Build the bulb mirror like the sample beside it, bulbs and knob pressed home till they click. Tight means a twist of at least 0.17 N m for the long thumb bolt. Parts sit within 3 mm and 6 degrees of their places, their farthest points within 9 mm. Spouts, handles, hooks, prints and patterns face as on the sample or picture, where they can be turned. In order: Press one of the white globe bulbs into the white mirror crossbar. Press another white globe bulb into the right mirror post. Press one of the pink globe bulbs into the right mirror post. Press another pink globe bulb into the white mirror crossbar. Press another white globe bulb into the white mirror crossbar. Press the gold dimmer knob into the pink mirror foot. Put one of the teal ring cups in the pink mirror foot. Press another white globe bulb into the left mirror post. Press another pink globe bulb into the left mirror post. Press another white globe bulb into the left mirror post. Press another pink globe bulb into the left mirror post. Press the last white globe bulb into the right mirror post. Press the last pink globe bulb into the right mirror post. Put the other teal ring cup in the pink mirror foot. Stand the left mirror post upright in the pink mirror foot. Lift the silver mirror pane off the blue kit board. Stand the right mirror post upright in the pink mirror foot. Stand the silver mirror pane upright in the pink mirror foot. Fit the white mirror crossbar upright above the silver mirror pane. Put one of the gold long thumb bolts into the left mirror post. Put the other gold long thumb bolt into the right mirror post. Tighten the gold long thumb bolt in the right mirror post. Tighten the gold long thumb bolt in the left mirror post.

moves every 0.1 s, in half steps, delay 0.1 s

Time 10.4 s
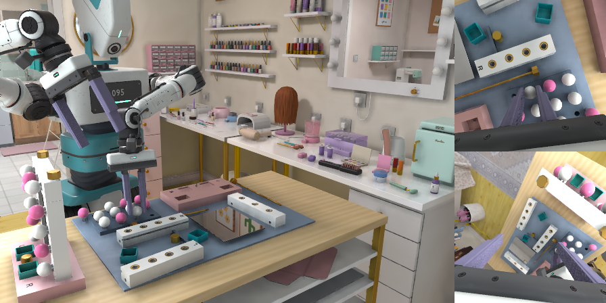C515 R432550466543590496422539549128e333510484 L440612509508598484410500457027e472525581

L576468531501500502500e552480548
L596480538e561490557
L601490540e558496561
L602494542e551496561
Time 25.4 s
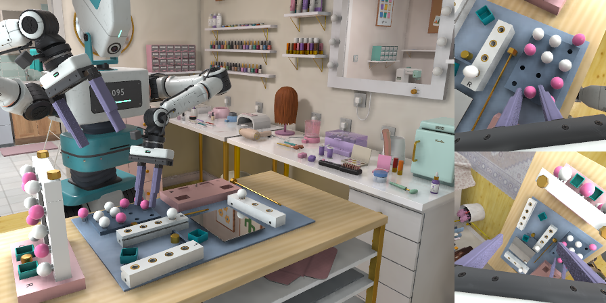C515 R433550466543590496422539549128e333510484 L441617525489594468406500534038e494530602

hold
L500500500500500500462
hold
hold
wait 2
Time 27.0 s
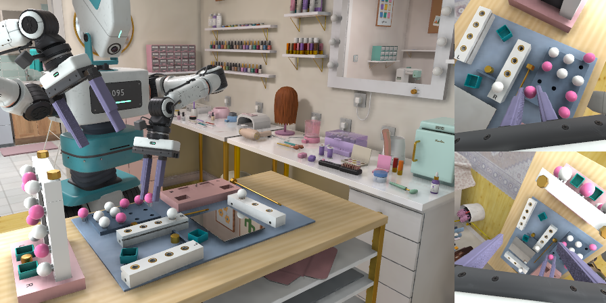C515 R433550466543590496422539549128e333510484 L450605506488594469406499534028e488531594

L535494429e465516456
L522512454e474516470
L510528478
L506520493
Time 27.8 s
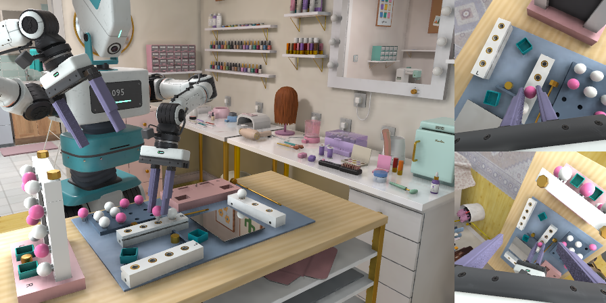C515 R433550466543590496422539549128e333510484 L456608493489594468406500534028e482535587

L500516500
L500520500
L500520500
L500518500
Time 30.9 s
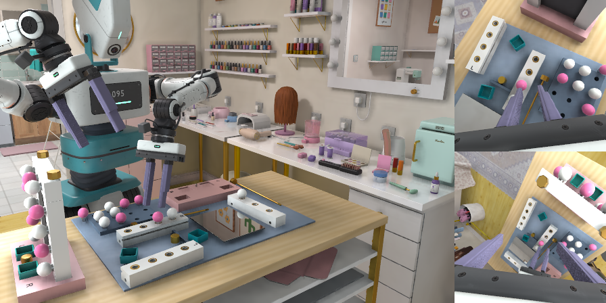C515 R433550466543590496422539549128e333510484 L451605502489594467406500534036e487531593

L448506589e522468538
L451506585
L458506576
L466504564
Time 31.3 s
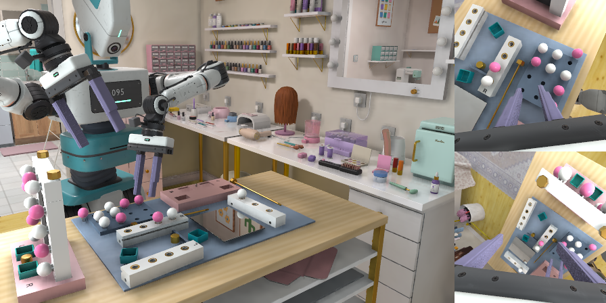C515 R432550466543590496422539549128e333510484 L440606523489594467406500534039e493523603

L471504551
L477502538
L487502521
hold
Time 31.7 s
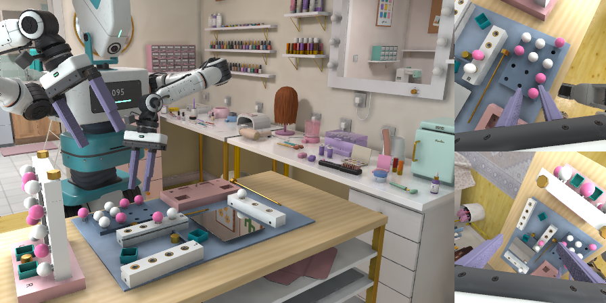C515 R433550466543590496422539549128e333510484 L434607534488594467406500534039e494522605

hold
hold
L500516500e495500493
L500532500e496510491
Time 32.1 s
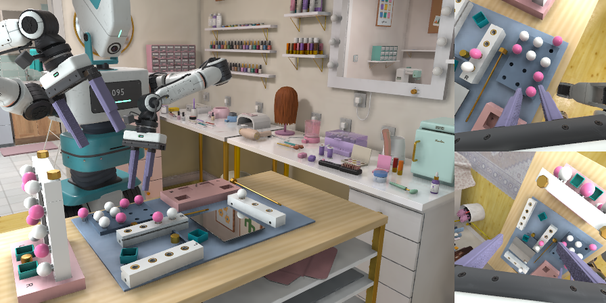C515 R433550466543590496422539549128e333510484 L434607534488594468406500534039e494522605

L500538500
L500536500
L501530502
L501520502
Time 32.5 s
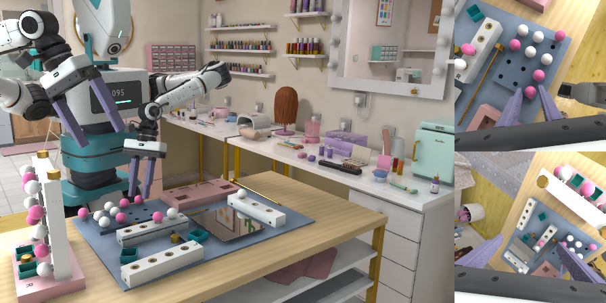C515 R433550466543590496422539549128e333510484 L434615534488594468406500534039e494526603

L500510500
hold
hold
L500500500500500500461
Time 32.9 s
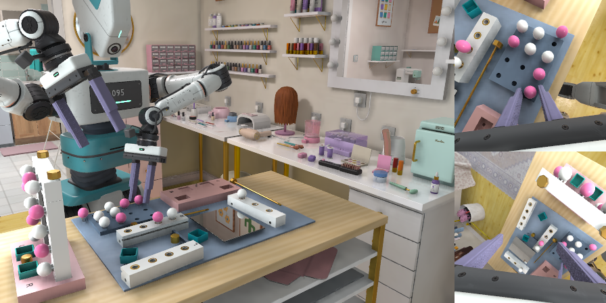C515 R433550466543590496422539549128e333510484 L434617534488594468406500534039e494527603

hold
hold
hold
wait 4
L504472500
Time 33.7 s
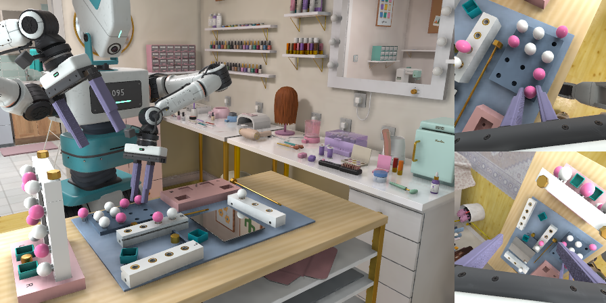C515 R433550466543590496422539549128e333510484 L434617534488594468406500534027e494527603

L517448499500498500500
L555454497502494499500
L594470491502492499500e524490553
L613484490500492500500e526498556
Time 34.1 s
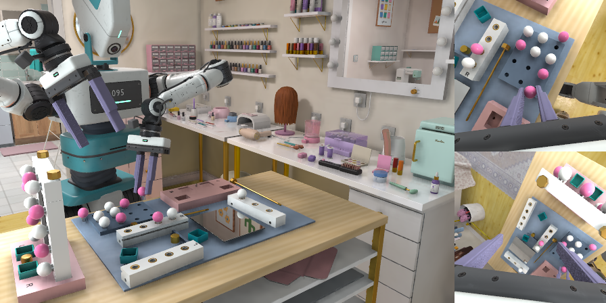C515 R432550466543590496422540549128e333510484 L443608533490594468405500531027e498523611

L620492491500490500500
L620494491500488500500
L620494491499490498500
L620494491499490498500
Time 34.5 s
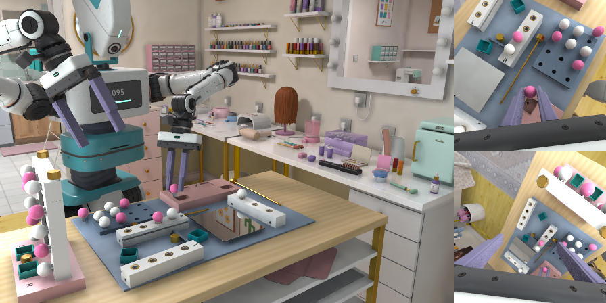C515 R433550466543590496422540549128e333510484 L466606531491594467403499525027e502525620

L619494490499490498500e507512517
L620496491499490498500e504508509
L620494491499488498500
L617494490500488500500
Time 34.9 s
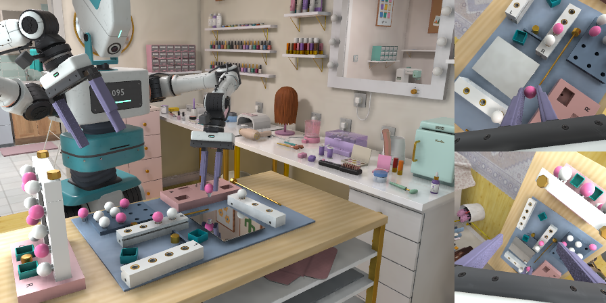C515 R432550466543590496422539549128e333510484 L496605528494594467401500516027e504530625

L611494491500490500500
L596496492499492498500
L578502494501494497500
L550516495499496498500e495506483
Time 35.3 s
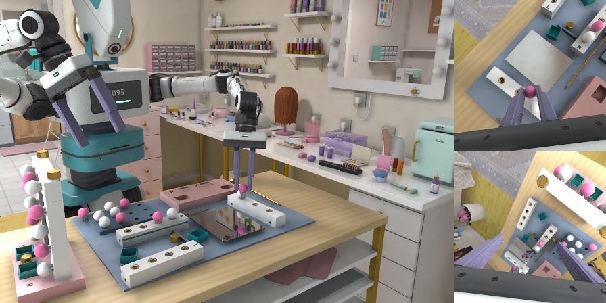C515 R433550466543590496422539549128e333510484 L517604526495594466401499510027e504533622

L523528497499498498500e498508490
L508518499
hold
hold
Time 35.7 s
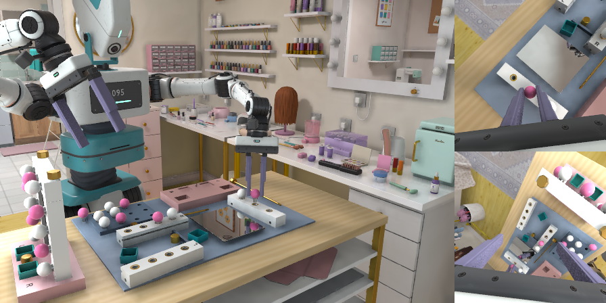C515 R433550466543590496422539549128e333510484 L524608525497594466400500509027e503535619

hold
hold
L500508500
L502516499
L502520499
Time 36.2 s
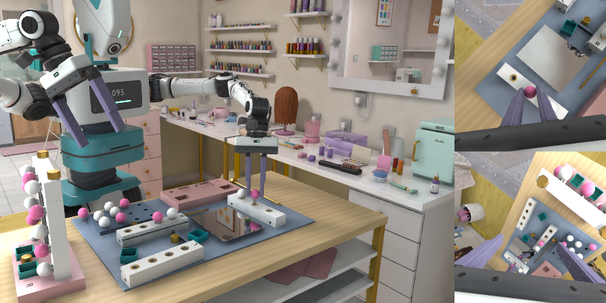C515 R433550466543590496422539549128e333510484 L524609525497594466400500509027e503536619

L500520500
L500518500
L500516500
hold
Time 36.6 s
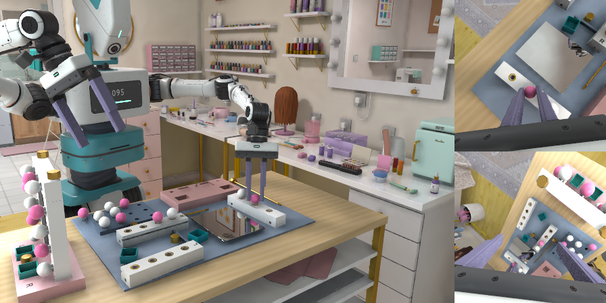C515 R432550466543590496422540549128e333510484 L524612525497594466400500508027e503538619

hold
L501528502
L501540502
L501548502
L501554502
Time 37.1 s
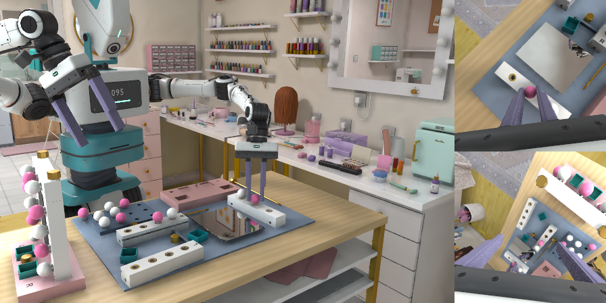C515 R432550466544590496422540549128e333510484 L524612525497594465400500508027e503538619

hold
L501554502
hold
hold
L501528502
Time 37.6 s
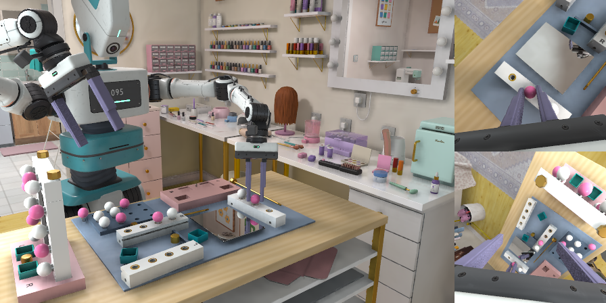C515 R432550467544590496422540549128e333510484 L524612525497593464400500508027e503539619

L501506502507500501510
L500502500504500500508
L500500500
hold
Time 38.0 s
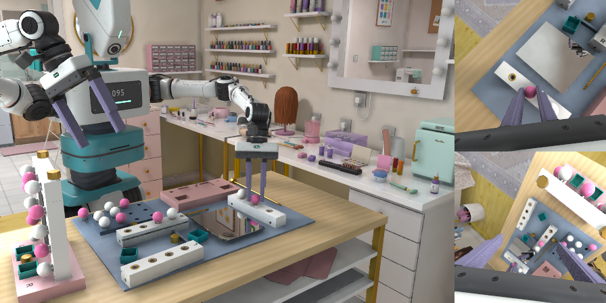C515 R432550466543590496422539549128e333510484 L524612525497594466400500508035e503539619

hold
hold
hold
hold
L493476499
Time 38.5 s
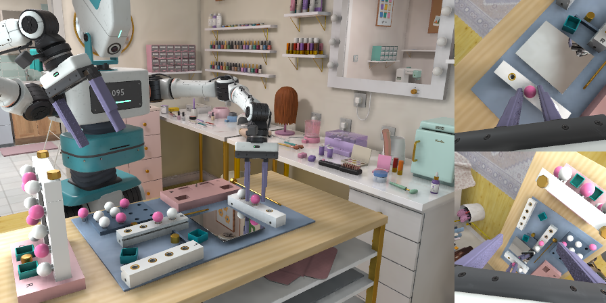C515 R433550466543590496422539549128e333510484 L524612525497594466400500508035e503538619

L481452497500500500503e500470504
L449454491498500501500e499462513
L412470487496500502500e500466515
L394482484496500500500
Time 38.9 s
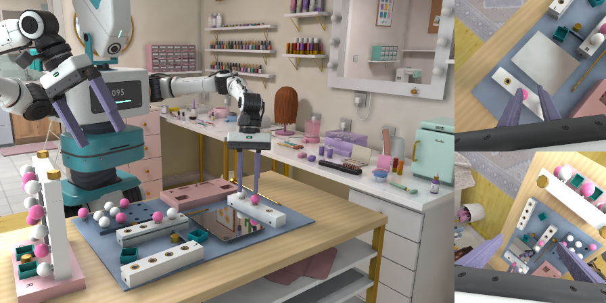C515 R433550466543590496422539549128e333510484 L513603523497593464400500508038e503531621

L390484481496500500500
L388486481494500502500
L386488482494500502500e490472487
L388490481494500500500
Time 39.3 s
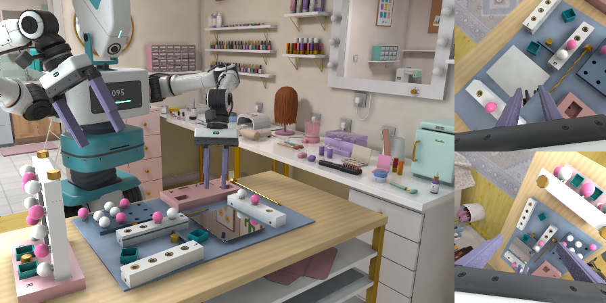C515 R433550466543590496422539549128e333510484 L491601520497592461400500508038e502527621

L388494480494500500500
L388502480494500502500
L388506481494500502500
L388512481494500502500e469484446
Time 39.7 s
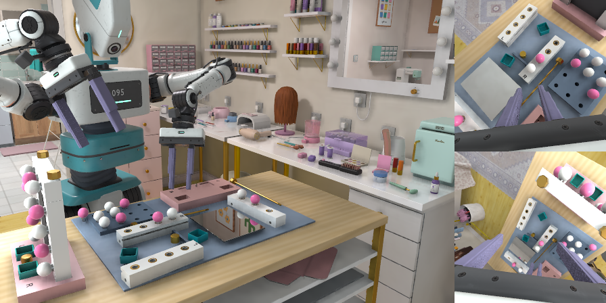C515 R433550466543590496422539549128e333510484 L462600516497590457400501508038e497522611

L388516481494500502500
L391518483494500500500
L395518483494500500500
L405516485
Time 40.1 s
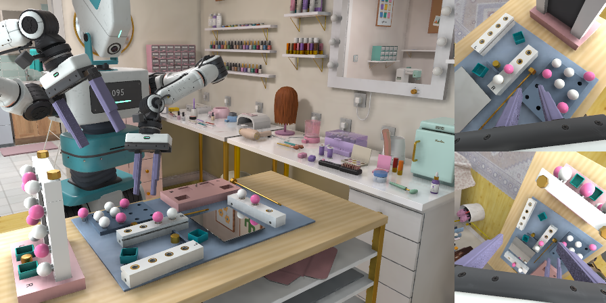C515 R433550466543590496422539549128e333510484 L441604513497588453400501508038e490520601

L418512486496500502500
L437510489496500502500
L454508493496500502500e474500474
L476504495
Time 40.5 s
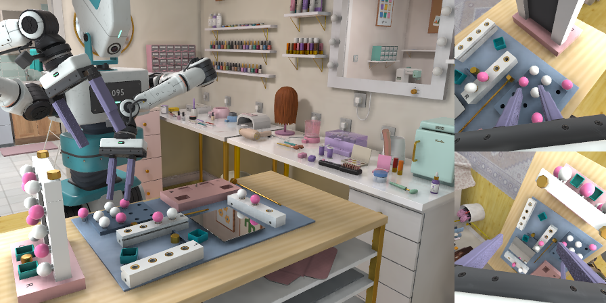C515 R433550466543590496422539549128e333510484 L424606511496587451400500508038e481521590

hold
L500500500
hold
L500502500
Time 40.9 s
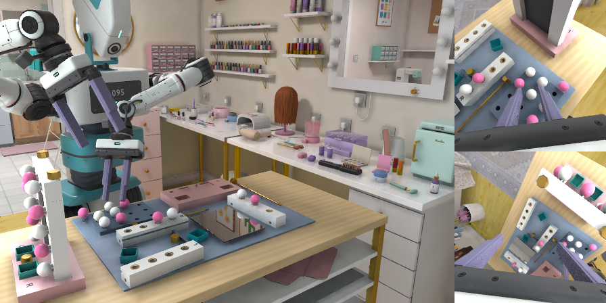C515 R433550466543590496422539549128e333510484 L422607511496587450400500508038e479521588

L500516500
L501532502
L501538502
L500536500500502500500
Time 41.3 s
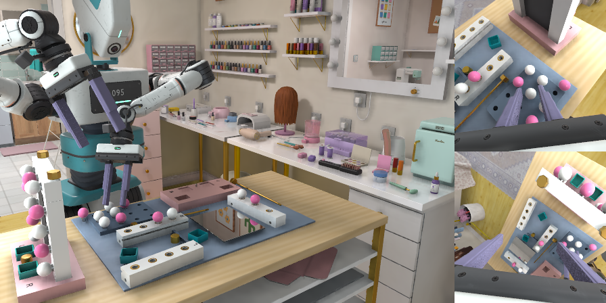C515 R433550466543590496422539549128e333510484 L422612511496587450400500508038e479525587

L500530500
L501520502
L500510500
hold
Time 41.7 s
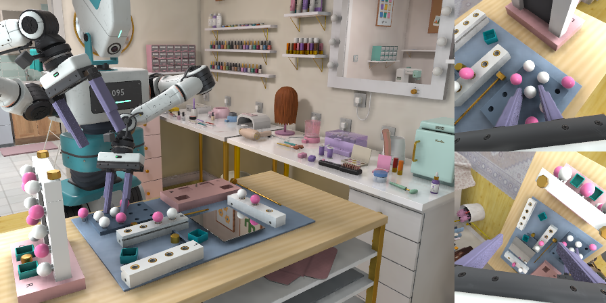C515 R433550466543590496422539549128e333510484 L422617511495587450400500508038e480528586

hold
L500500500500500500462
hold
hold
hold
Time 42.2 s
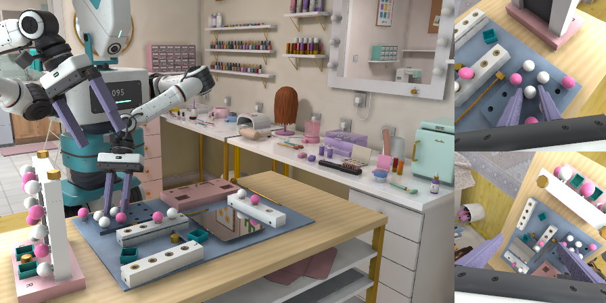C515 R433550466543590496422539549128e333510484 L422617511495587450400500508028e479528586

hold
hold
L504474500
L515450500500498500500e507464517
L551454503500496500500e523464534
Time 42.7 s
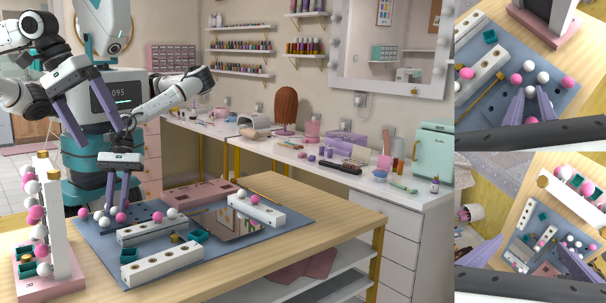C515 R433550466543590496422539549128e333510484 L422615511496587450400500508027e480527587

L587470505500494500500
L608484505500494500500
L614492504500492500500
L614496504500492500500
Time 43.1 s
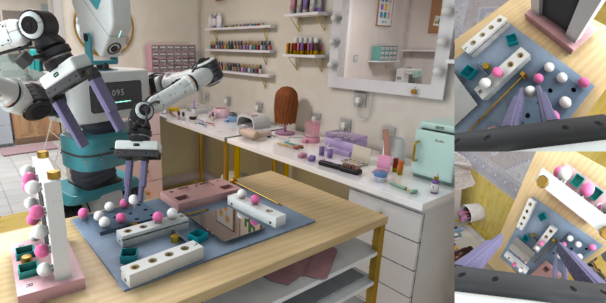C515 R433550466543590496422539549128e333510484 L439607511498587450400500505027e488522597

L615496506502492499500e532502552
L617496506502490499500e526502548
L616494504499490498500e525510546
L614496504499492498500e522512543
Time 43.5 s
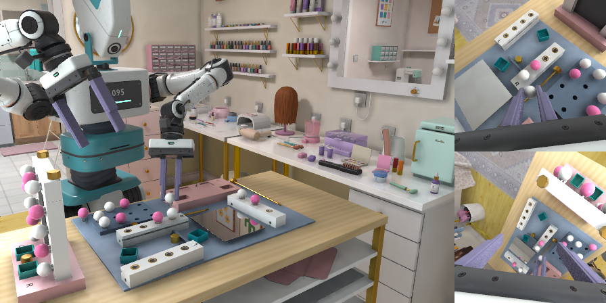C515 R433550466543590496422539549128e333510484 L465606512501587450400499498027e496523609

L615496506500492500500e518516534
L615496506500492500500e516520528
L616494504499492498500e512518523
L616496504499492498500e509520516
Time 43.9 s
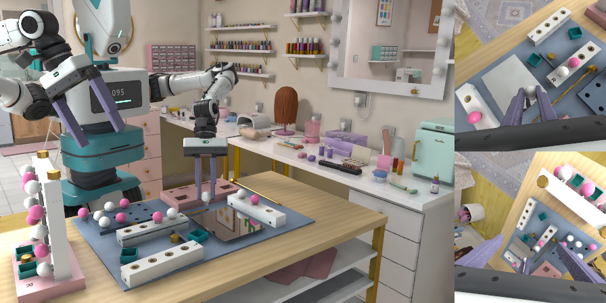C515 R433550466543590496422540549128e333510484 L491605512503587450400499492027e501527617

L614496504500492500500e507522506
L611494506500492500500
L604496506499492498500
L590498504499494498500
